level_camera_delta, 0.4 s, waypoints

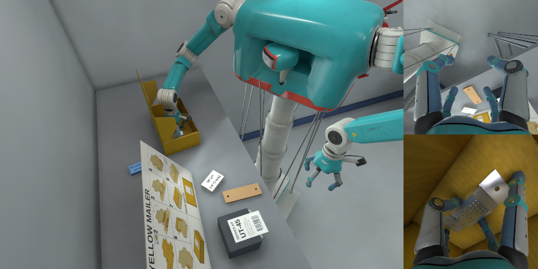R -177 875 812, 3 100 7, -93 5 -37, 44, tips 0 -29 123, 85 0 117, 0 29 121, -76 0 122. L 351 733 431, -3 100 -5, 54 -3 -84, 79, tips 0 46 123, 46 0 123, 0 -46 123, -46 0 123. Base. Camera 891, -4 75 66, 100 6 0

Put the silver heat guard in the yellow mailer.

R501504501500500499521t500488500i505500496m500513501r491500495 L499500500500500500499t500500500i500500500m500500500r500500500 B500500500
